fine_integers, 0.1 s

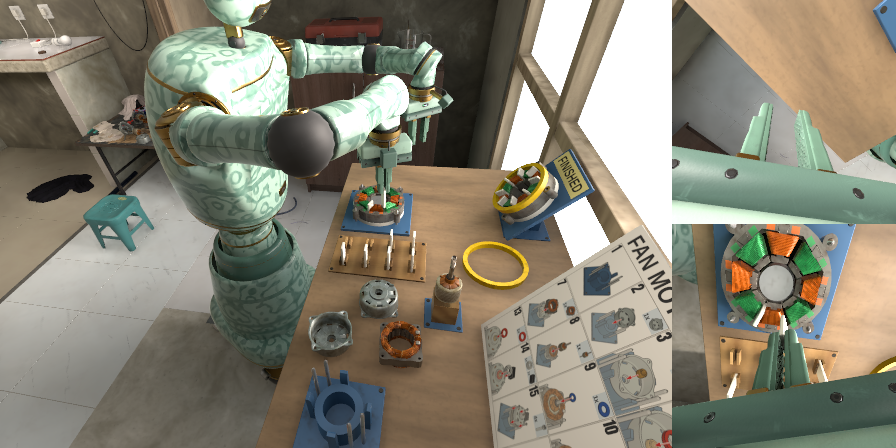R 464 -109 111, 0 0 -100, 93 38 0, 4. L 532 161 100, 0 0 -100, -82 -57 0, 24. Base. Camera 534 -807 593, -20 74 -64, 98 21 -7
46391,-10908,11082,17550,26049,-20,382,53219,16122,10010,-27805,14571,-42,2426,0,0,0

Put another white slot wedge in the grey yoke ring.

46462,-10707,10925,17439,26130,-26,0,53202,16109,10023,-27808,14572,-45,2426,6,-5,-2
